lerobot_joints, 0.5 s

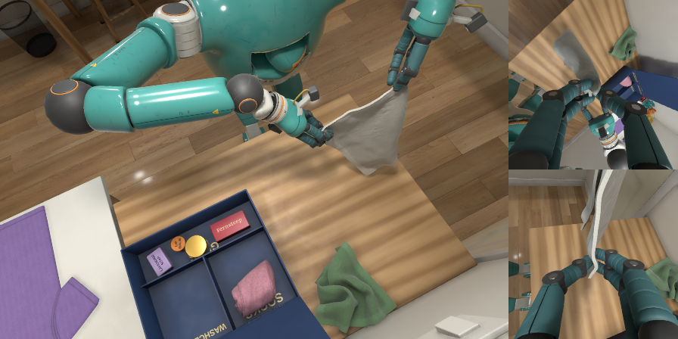R joints 129 76 -86 133 96 -39 90, 423 -5 211, 22 65 -73, 97 -10 20, 0, tips 0 -7 147, 12 7 147, -12 6 148. L joints 138 79 -66 114 -64 86 37, 444 122 357, 29 -31 -91, 76 -50 41, 0, tips 0 9 146, 12 -8 148, -12 -5 146. Torso joints 385. Base. Camera 719 -216 852, -39 5 -92, 34 94 -9
{"right_j1.pos": 128.5, "right_j2.pos": 76.0, "right_j3.pos": -86.1, "right_j4.pos": 132.6, "right_j5.pos": 95.7, "right_j6.pos": -38.8, "right_j7.pos": 90.1, "right_grip.pos": 0, "right_thumb_x.pos": 0.0, "right_thumb_y.pos": -7.2, "right_thumb_z.pos": 146.7, "right_index_x.pos": 11.5, "right_index_y.pos": 6.6, "right_index_z.pos": 147.0, "right_middle_x.pos": -11.5, "right_middle_y.pos": 5.8, "right_middle_z.pos": 148.2, "left_j1.pos": 137.8, "left_j2.pos": 79.4, "left_j3.pos": -66.1, "left_j4.pos": 113.8, "left_j5.pos": -64.0, "left_j6.pos": 86.4, "left_j7.pos": 37.4, "left_grip.pos": 0, "left_thumb_x.pos": 0.0, "left_thumb_y.pos": 9.2, "left_thumb_z.pos": 146.0, "left_index_x.pos": 11.5, "left_index_y.pos": -7.6, "left_index_z.pos": 147.9, "left_middle_x.pos": -11.5, "left_middle_y.pos": -4.6, "left_middle_z.pos": 146.4, "t1.pos": 384.6, "forward.pos": 0.0, "left.pos": 0.0, "turn_left.pos": 0.0}

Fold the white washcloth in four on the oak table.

{"right_j1.pos": 135.8, "right_j2.pos": 77.5, "right_j3.pos": -85.0, "right_j4.pos": 132.3, "right_j5.pos": 99.9, "right_j6.pos": -55.0, "right_j7.pos": 84.4, "right_grip.pos": 0, "right_thumb_x.pos": 0.0, "right_thumb_y.pos": 8.0, "right_thumb_z.pos": 139.4, "right_index_x.pos": 11.5, "right_index_y.pos": -3.6, "right_index_z.pos": 142.2, "right_middle_x.pos": -11.5, "right_middle_y.pos": -6.9, "right_middle_z.pos": 142.4, "left_j1.pos": 134.1, "left_j2.pos": 82.0, "left_j3.pos": -66.8, "left_j4.pos": 120.6, "left_j5.pos": -67.0, "left_j6.pos": 80.0, "left_j7.pos": 46.2, "left_grip.pos": 0, "left_thumb_x.pos": 0.0, "left_thumb_y.pos": -4.1, "left_thumb_z.pos": 139.9, "left_index_x.pos": 11.5, "left_index_y.pos": 5.2, "left_index_z.pos": 142.1, "left_middle_x.pos": -11.5, "left_middle_y.pos": 3.2, "left_middle_z.pos": 142.8, "t1.pos": 384.6, "forward.pos": 0.0, "left.pos": 0.0, "turn_left.pos": 0.0}
